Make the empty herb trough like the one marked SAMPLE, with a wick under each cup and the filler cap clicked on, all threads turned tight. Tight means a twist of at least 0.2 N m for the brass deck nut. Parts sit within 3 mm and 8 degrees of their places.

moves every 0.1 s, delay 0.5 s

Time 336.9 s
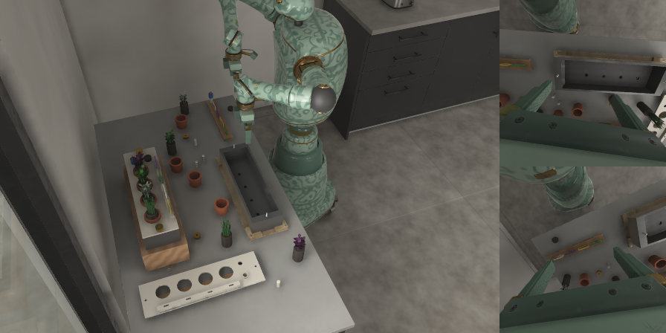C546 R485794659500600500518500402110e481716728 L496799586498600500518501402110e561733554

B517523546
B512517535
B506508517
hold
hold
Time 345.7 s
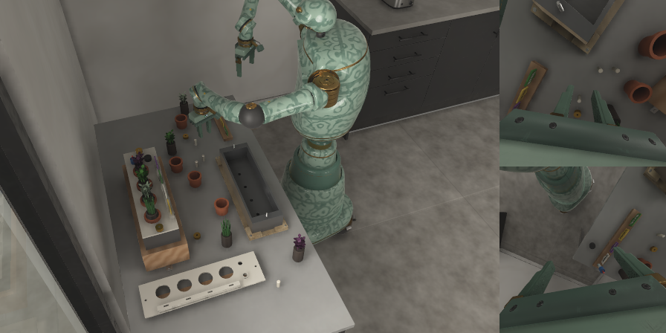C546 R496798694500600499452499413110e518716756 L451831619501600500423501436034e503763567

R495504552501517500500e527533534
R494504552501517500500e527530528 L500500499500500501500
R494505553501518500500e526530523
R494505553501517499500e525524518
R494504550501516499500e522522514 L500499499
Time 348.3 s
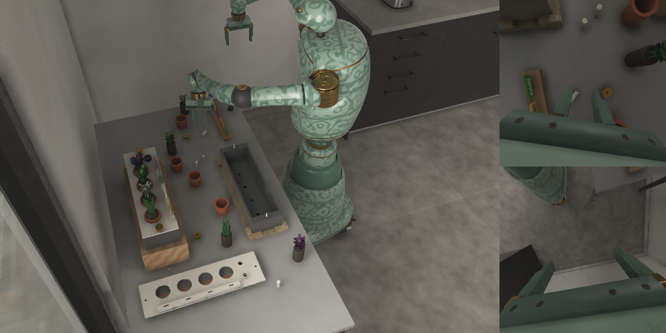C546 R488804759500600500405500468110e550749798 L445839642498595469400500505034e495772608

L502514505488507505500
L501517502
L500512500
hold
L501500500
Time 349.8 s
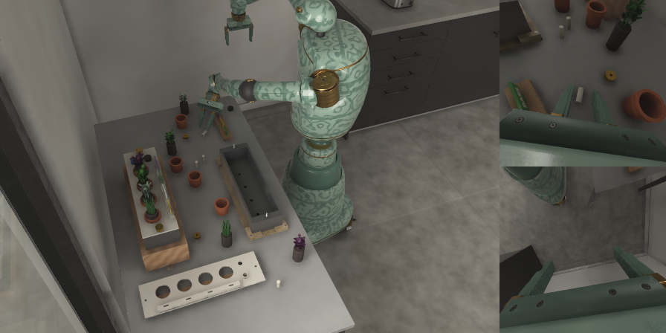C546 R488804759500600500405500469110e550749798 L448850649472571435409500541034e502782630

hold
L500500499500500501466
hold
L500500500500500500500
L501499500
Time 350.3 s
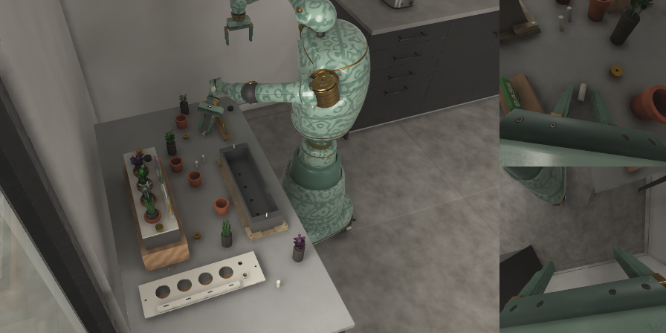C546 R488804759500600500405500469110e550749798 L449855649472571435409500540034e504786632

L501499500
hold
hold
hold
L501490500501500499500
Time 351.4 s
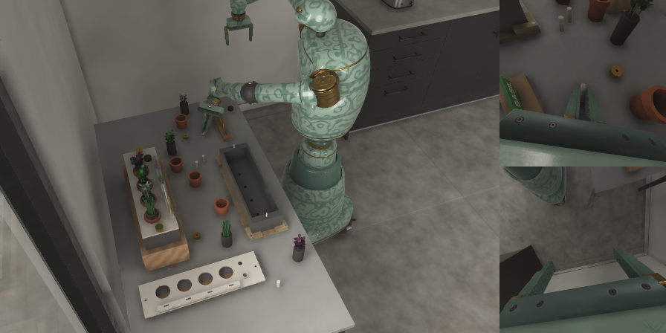C546 R488804759500600500405500469110e550749798 L449854649471571436409500541011e503785631

L500500500524500490500
L501500500524500489500
L500499500524500489500
L500498500523500490500
L500498500523500490500
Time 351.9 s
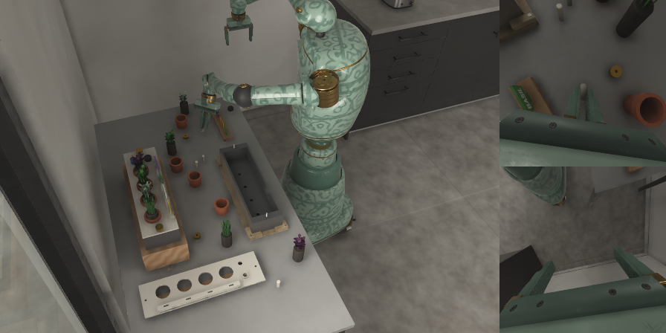C546 R488804759500600500405500469110e550749798 L448849649484591462409500541011e496776612

L500498501524500490500
L500497500524500490500
L500497500523500490500
L500497500523500490500
L500497501523500490500
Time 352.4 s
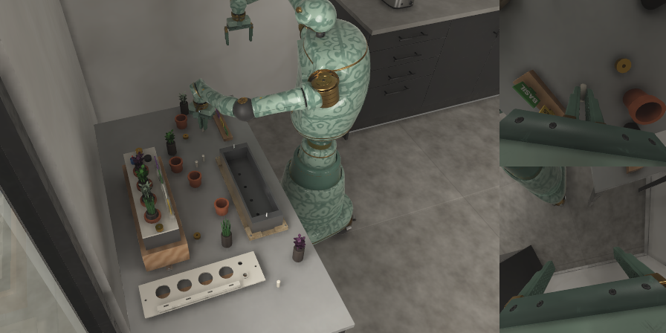C546 R488804759500600500405500469110e550749798 L448848649502600504409500541011e497780596

L500499500521500490500
L500505500515500493500
L500511500508500496500
L500508500503500499500
hold
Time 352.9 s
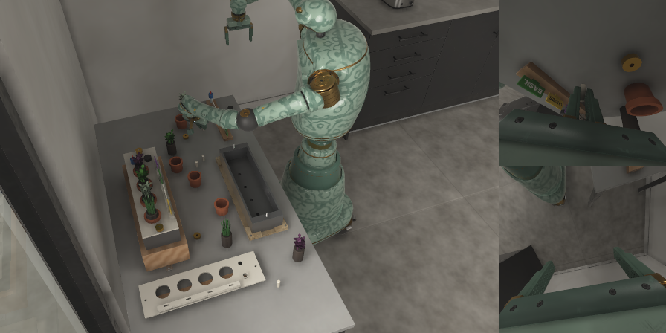C546 R488804759500600500405500469110e550749798 L447847649520587545409500541011e500787590

hold
hold
L499504498
L499507497e499496520
L501507498e499496520
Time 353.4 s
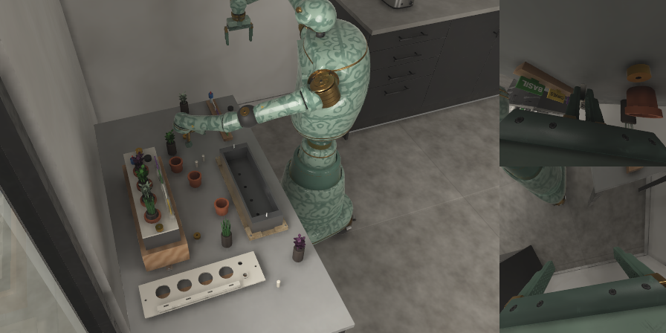C546 R488804759500600500405500469110e550749798 L447850649529571565409500541011e500791600

L502506499500500500500e499496515
Le499498508
hold
hold
L501500500
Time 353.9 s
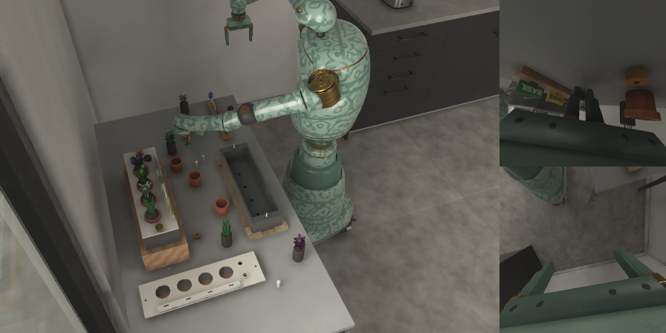C546 R488804759500600500405500469110e550749798 L447851648529571565409500541011e499790604

hold
hold
L501499500500500500523
hold
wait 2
L499497497e499496505
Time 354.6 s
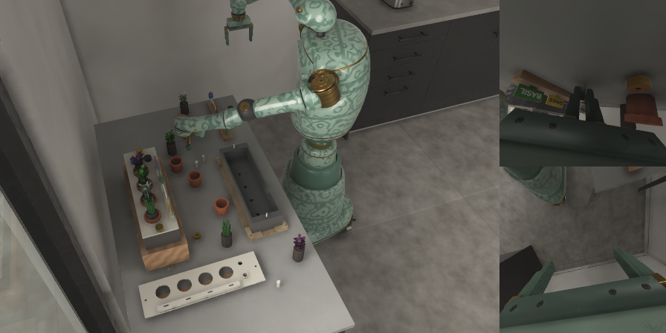C546 R488804759500600500405500469110e550749798 L447853648529571565409500541011e499789608

L497492494e498495498
L495486491e498496488
L494483488e498494488
L495483488e498493490
L497486490e499496489
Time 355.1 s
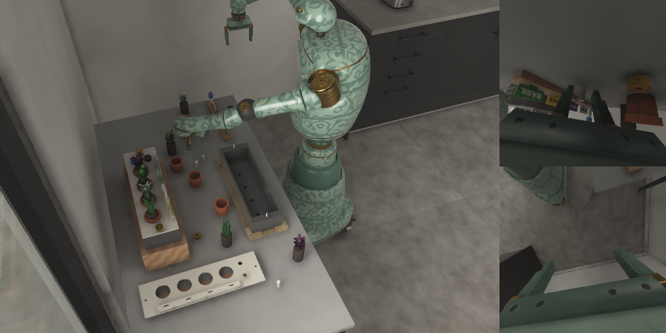C546 R488804759500600500405500469110e550749798 L447853648529571565409500541034e499789608

L499491494e500499491
hold
hold
hold
L500488500
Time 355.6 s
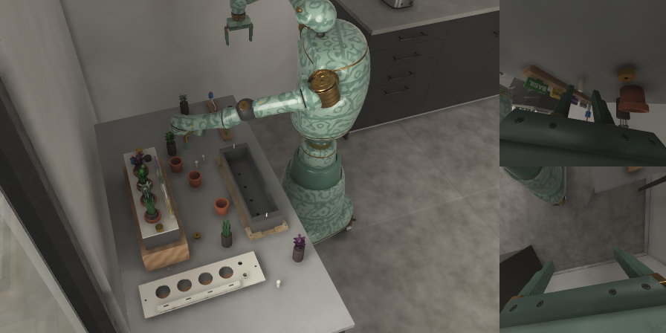C546 R488804759500600500405500469110e550749798 L445846643528571565409500541034e498786604

L500476500499501500500
L502474498493505503500
L503479499487511507500
L503489500481518512500
L502497500478523515500
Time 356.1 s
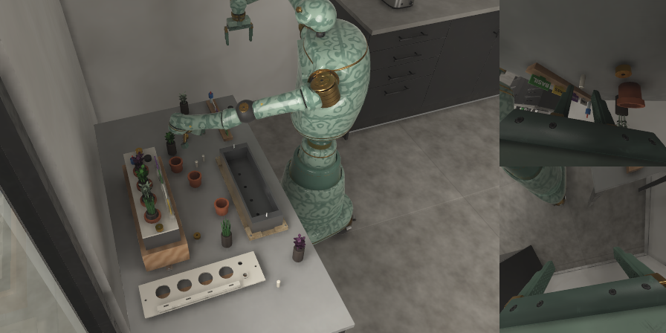C546 R488804759500600500405500469110e550749798 L444844641529571565409500541034e498786602

L502502500479526516500e496489508
L501503501482529517500
L501503503487532516500
L502504505492535514500
L503505507496537509500
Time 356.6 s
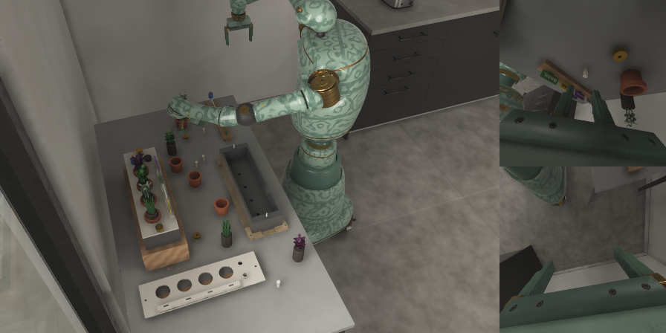C546 R488804759500600500405500469110e550749798 L445834641529584546416499554034e498782594

L504506508498538505500
L504507509499539503500
L504509509500538502500
L504510509501538503500
L503512509502537505500
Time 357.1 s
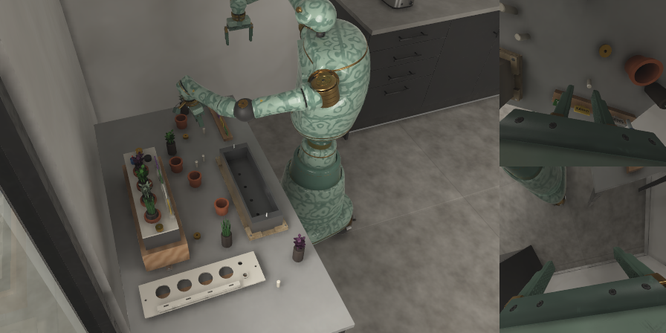C546 R488804759500600500405500469110e550749798 L445836642514599507458499591034e497780597

L502513507503528505500
L501512506503519505500e504509494
L501507503502510503500e502504495
L501502501
hold
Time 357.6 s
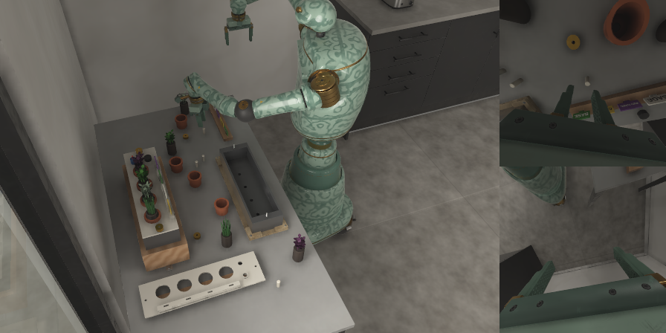C546 R488804759500600500405500469110e550749798 L447840647508600498529500596034e498785601

L500500500
hold
L501501500
L501506499
L502512498
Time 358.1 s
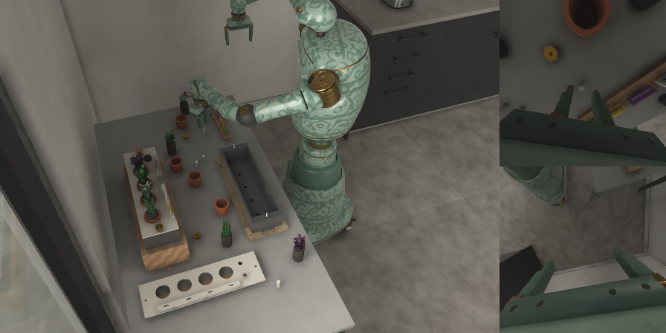C546 R488804759500600500405500469110e550749798 L448845650500600500557500582034e499789599

L502516498
L501516498
L501513499
L501508500
hold
hold
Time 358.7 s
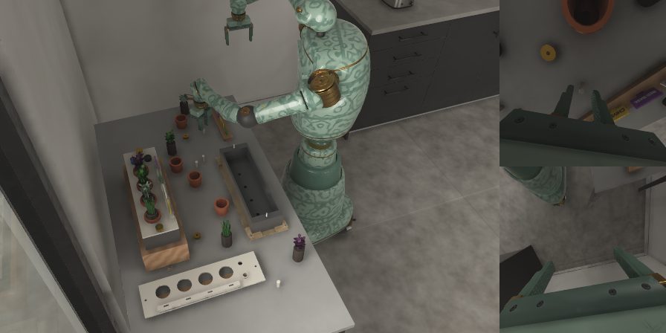C546 R488804759500600500405500469110e550749798 L448849649500600500557500582034e500791599

hold
L500500500500500501466
hold
L501500500500500500500
hold
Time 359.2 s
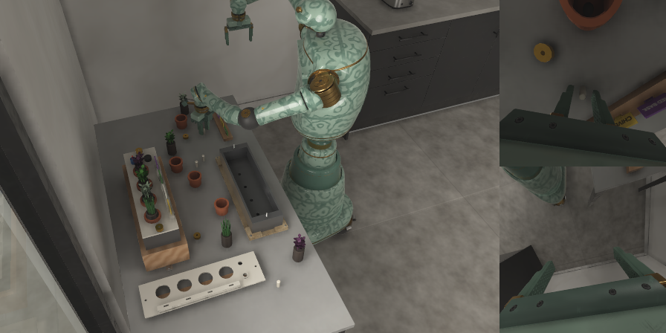C546 R488804759500600500405500469110e550749798 L448854649500600500557500582034e501793600

hold
L500499500
hold
hold
hold
L501488499
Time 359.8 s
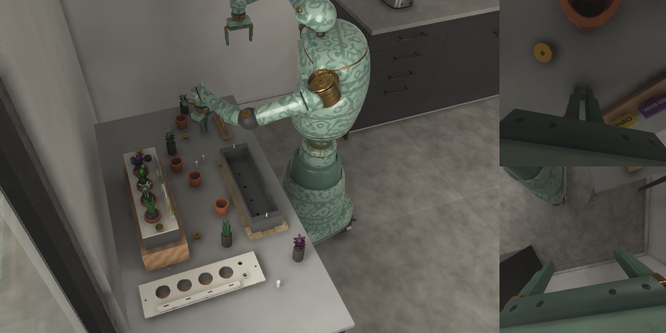C546 R488804759500600500405500469110e550749798 L448854649500600500557500582011e501794599

L503475496500497500500
L509468485500485500500
L516468474500473500500
L520472466500466499500
L522477463500463499500
L522482463500462499500
L522485463500462499500
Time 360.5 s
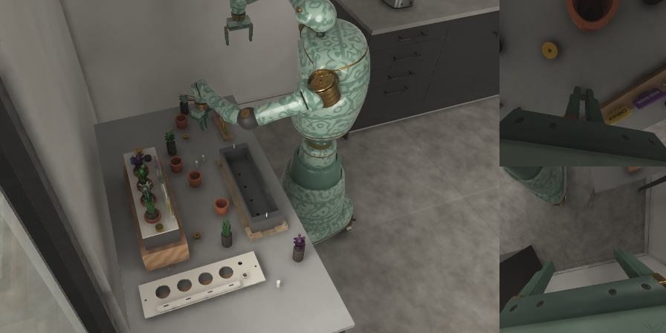C546 R488804759500600500405500469110e550749798 L449847648499600500553500585011e500792597

L522487463500462499500
L523489462500461499500
L523490462500461499500
L523492463499462499500
L523494463499462499500
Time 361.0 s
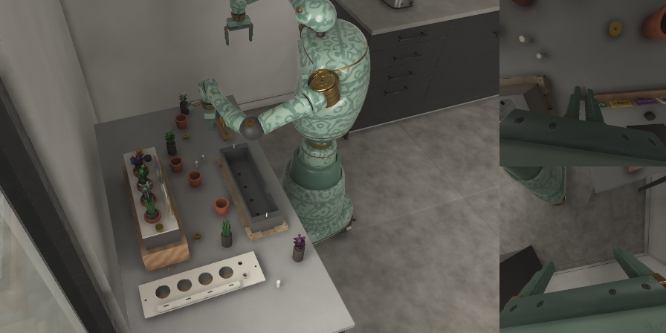C546 R488804759500600500405500469110e550749798 L459834630499600500491499600011e504784574

L523497463500461499500
L523498462500461500500
L523501462500462500500
L522505463500462499500
L523511463500461499500
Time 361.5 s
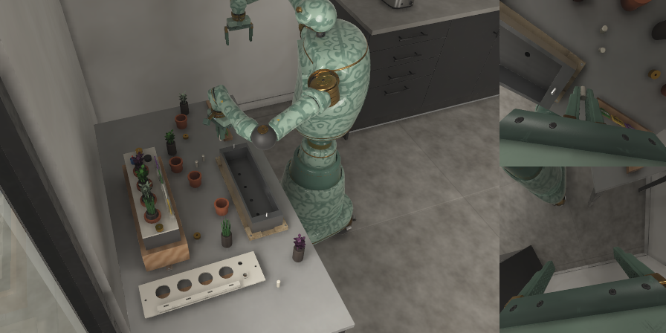C546 R488804759500600500405500469110e550749798 L471829610499600500429499570011e514776553

L522520465500464500500
L519528469500468500500
L512529480499479499500
L506524490499491500500
L502513497
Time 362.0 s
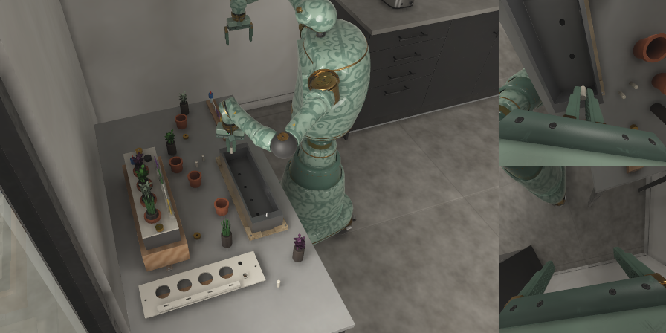C546 R488804759500600500405500469110e550749798 L483830590500600500400500506011e530771538

hold
L500500500500500500500
hold
hold
L501504500
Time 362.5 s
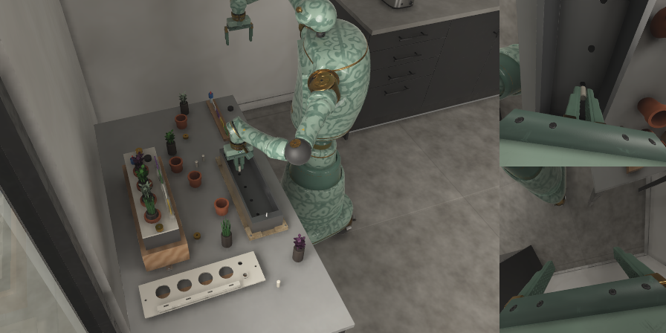C546 R488804759500600500405500469110e550749798 L489843579500600500406500467011e542773532

L501508500
L501509500
L500508501
L499507502
L499507503
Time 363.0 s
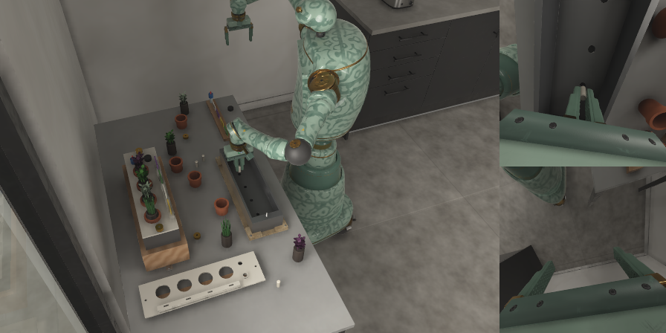C546 R488804759500600500405500469110e550749798 L489844579500600500406500467011e543773532

L500507501
L501507500
R500500500
L500501500
hold
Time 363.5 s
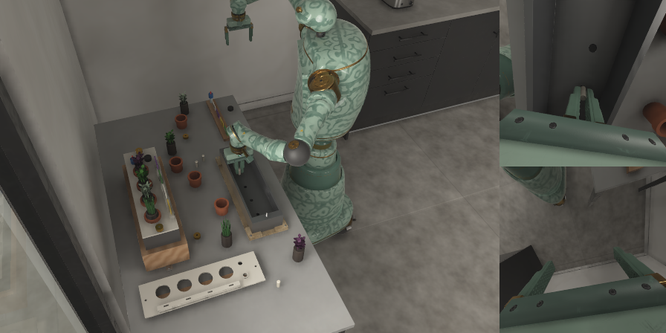C546 R488804759500600500405500469110e550749798 L489848579500600500406500467011e542775532

hold
L500501500501499500515
hold
L500500500500500500500
hold
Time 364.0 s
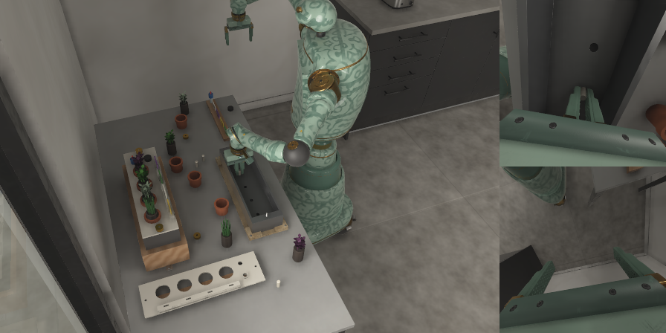C546 R488804759500600500405500469110e550749798 L489850579500600500406500467011e541776533

L500497500
L500489500
L500479500
L500466500
L498458502500500500508
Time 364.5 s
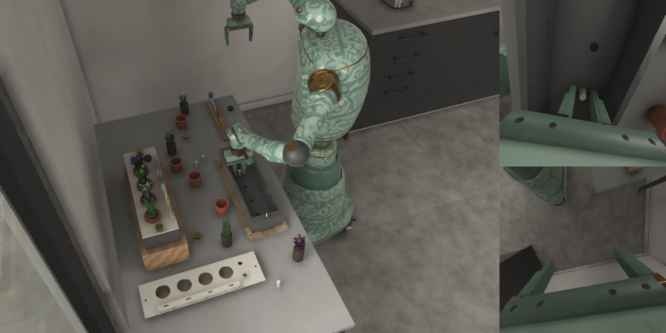C546 R488804759500600500405500469110e550749798 L489850579500600500406500467026e541776533

L487460508500501500500
L475469515500503500500
L465480522500504500500
L460490525500504500500e460498524
L458499526500504500500
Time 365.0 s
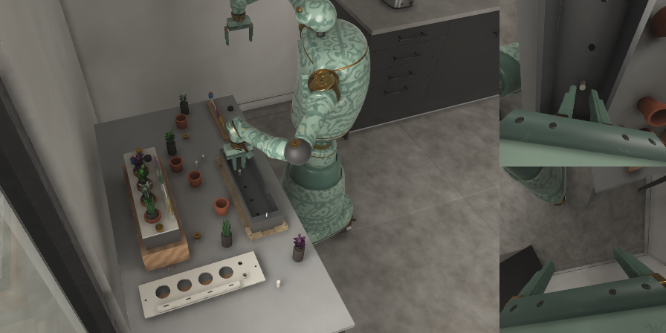C546 R488804759500600500405500469110e550749798 L489839579500600500406500467026e542773532

L458504526500504500500
L459511525499504501500
L461517524499504501500
L466525522500503501500
L472530518500503501500
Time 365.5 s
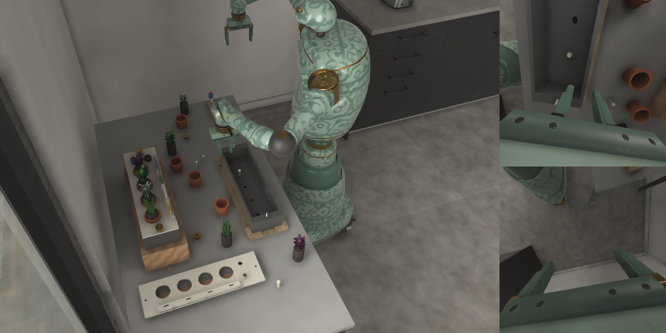C546 R488804759500600500405500469110e550749798 L473828589500600500404500472034e529770539

L483528510
L492522505
L498512501
hold
hold
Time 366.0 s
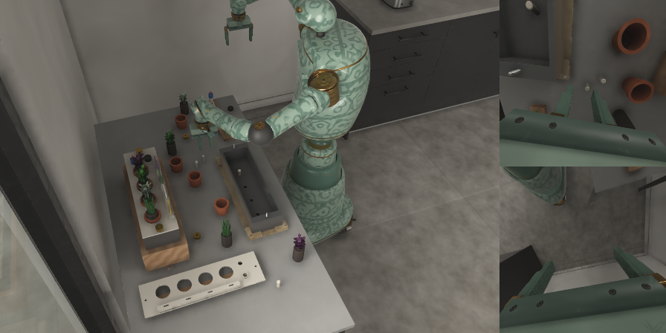C546 R488804759500600500405500469110e550749798 L453837602501600500402501478034e511775557

hold
L501507500
L501514501
L501517501
L501515501
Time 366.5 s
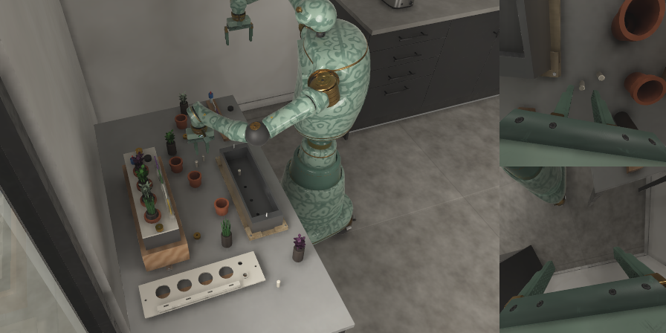C546 R488804759500600500405500469110e550749798 L449844604500600500402500480034e508780563

L501512500
L500508500
hold
hold
hold
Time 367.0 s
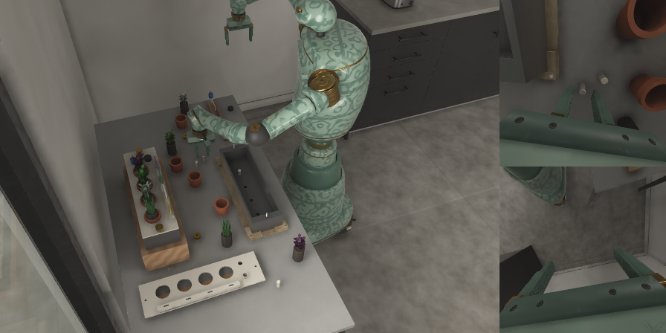C546 R488804759500600500405500469110e550749798 L450850605500600500402500479034e508783564

L501500500500500500466
hold
hold
hold
L500493500
L501483499
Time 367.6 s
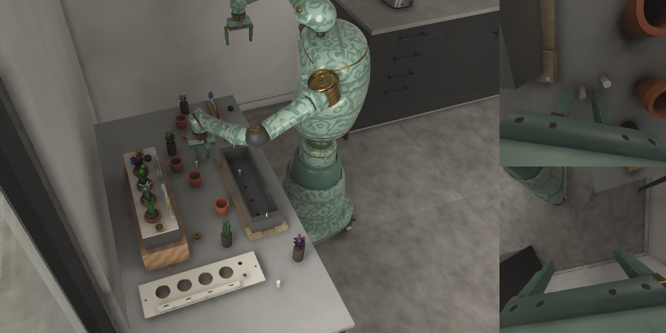C546 R488804759500600500405500469110e550749798 L449853605500600500402500479034e508785565

L505472495
L511463487501499500500
L519463478
L526468470500498499500
L531476465500497499500
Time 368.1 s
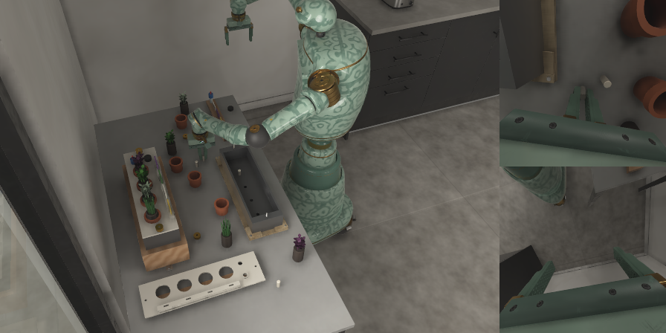C546 R488804759500600500405500469110e550749798 L450852605500600500402500479011e508785564

L533481463
L534486462500498499500
L534490461500497499500
L535493460500497499500
L536495460500497499500
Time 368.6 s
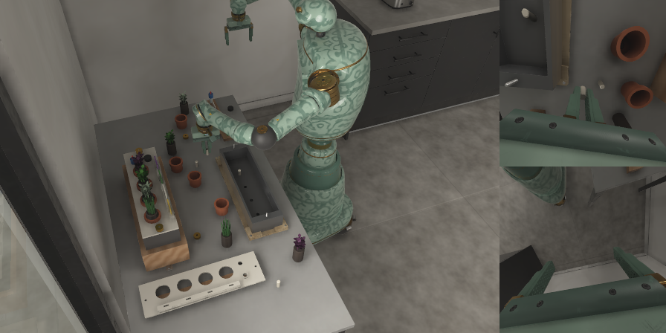C546 R488804759500600500405500469110e550749798 L457835596499600500402499478011e515776552

L536498460500497499500
L535502460500497499500
L535506460500497499500
L534510461
L532516464501498500500
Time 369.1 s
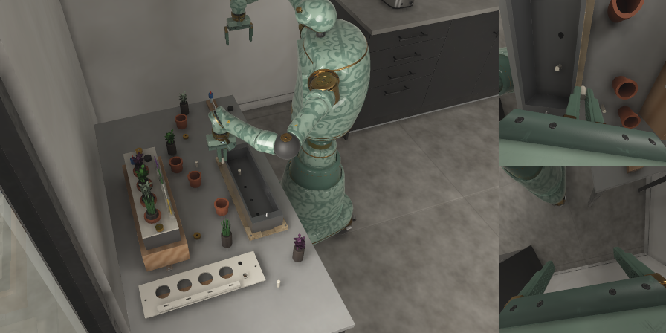C546 R488804759500600500405500469110e550749798 L474828576499600500404499473011e535770535

L528524468501498500500
L522527475500498500500
L512524486
L505517494
hold
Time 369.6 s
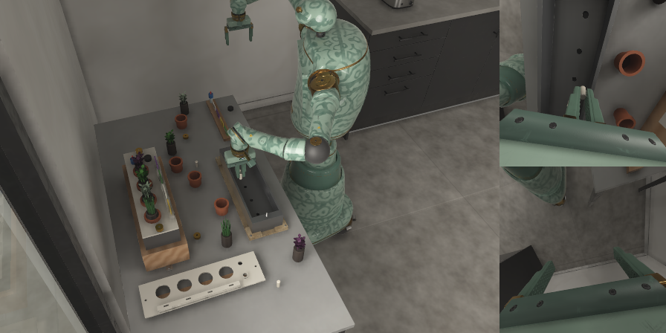C546 R488804759500600500405500469110e550749798 L493830554500600500405500469011e559765526

hold
hold
hold
hold
hold
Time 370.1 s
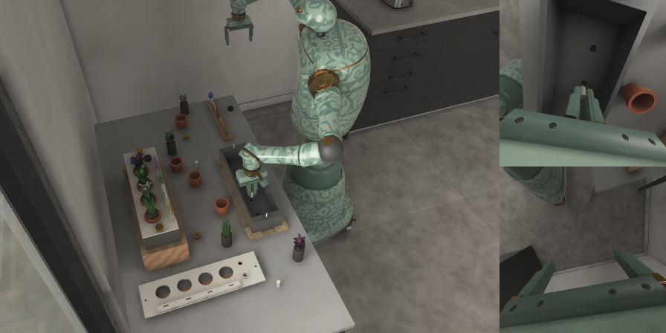C546 R488804759500600500405500469110e550749798 L502842543500600501406500467011e568764525

L500500500
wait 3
L500504499
L499508499
L499509499
L499508499
L499507501
L499507502499500500500
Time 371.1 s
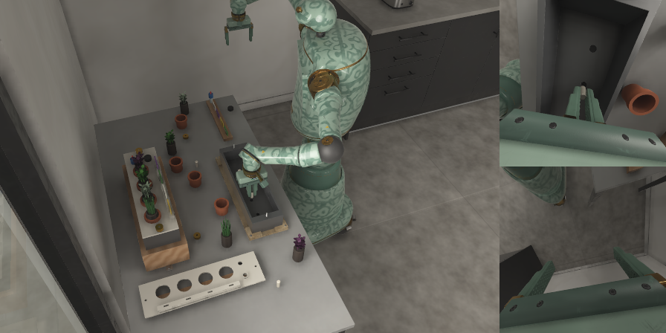C546 R488804759500600500405500469110e550749798 L502843543500600500406500467011e568764525

L499507501
L500507500
hold
hold
hold
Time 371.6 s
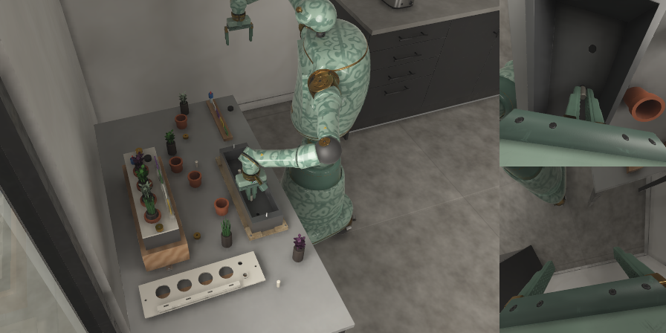C546 R488804759500600500405500469110e550749798 L501847543500600501406500467011e566765525

L500502500501500500515
hold
hold
hold
L501497500
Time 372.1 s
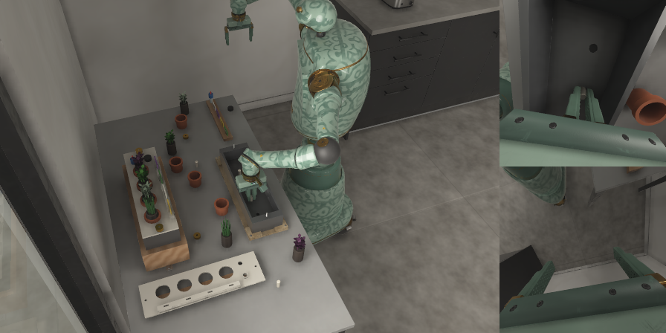C546 R488804759500600500405500469110e550749798 L501849543500600499406500467011e565766525

L500488500
L500476500
L500464501
L498459503
L487466511
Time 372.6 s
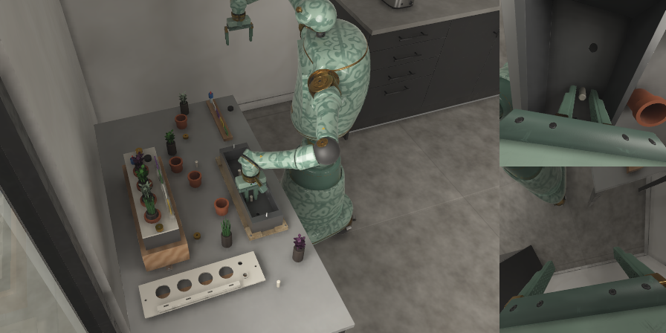C546 R488804759500600500405500469110e550749798 L501850543500600500406500467026e565766525

L476478520500500499508
L467489528
L462495533e454510509
L460499535e451508513
L460501535499500501500e453509516
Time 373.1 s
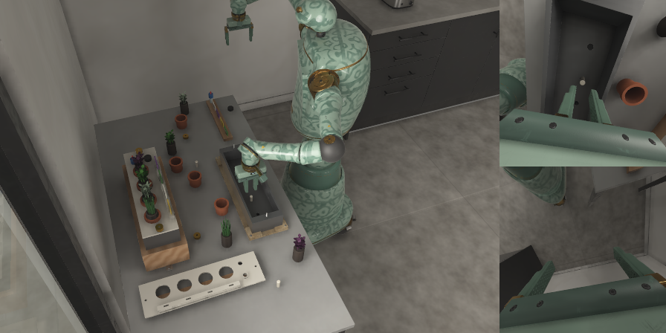C546 R488804759500600500405500469110e550749798 L500834544499600500406499466026e569763525

L461504535
L460505535
L461507535
L461509535
L461511534
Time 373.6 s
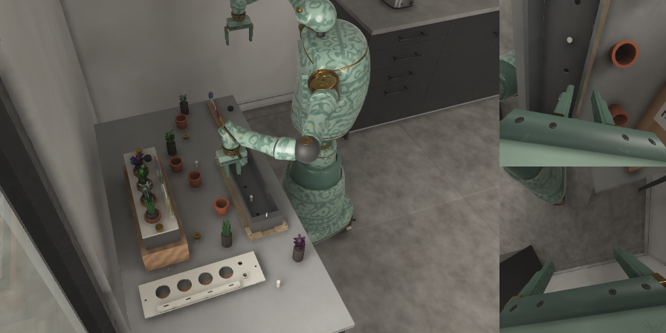C546 R488804759500600500405500469110e550749798 L481830560501600500406501466034e549767529

L461513534
L463517532
L466519530
L476519521
L486517513
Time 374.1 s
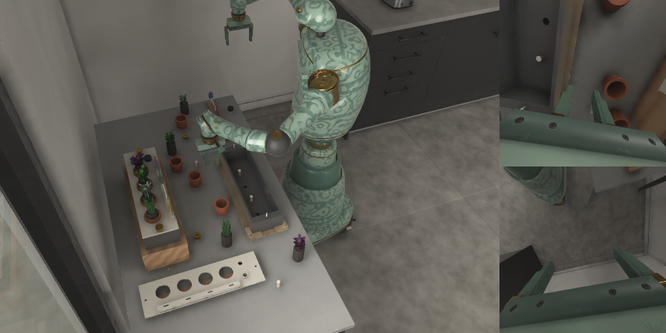C546 R488804759500600500405500469110e550749798 L460833579501600500406501466034e525773542

L495511505
hold
hold
hold
hold
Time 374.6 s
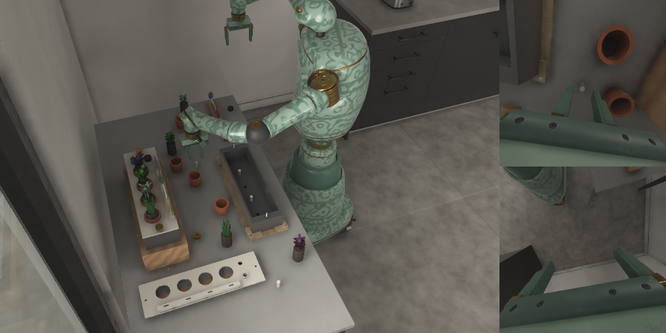C546 R488804759500600500405500469110e550749798 L443842594501600500406501466034e508778562

hold
hold
L501500499
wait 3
L501506502
L501513503
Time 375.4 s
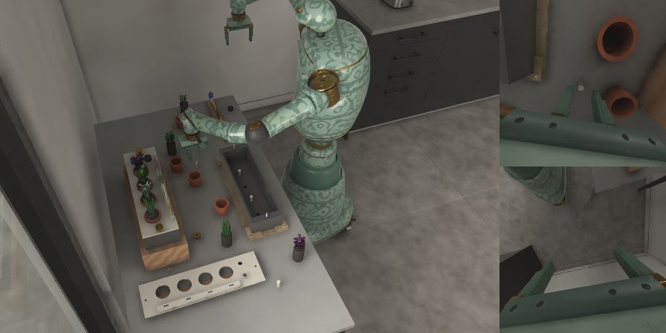C546 R488804759500600500405500469110e550749798 L443844595500600500406500466034e507780564

L501517502
L501516501
L500512501
L500508501
hold
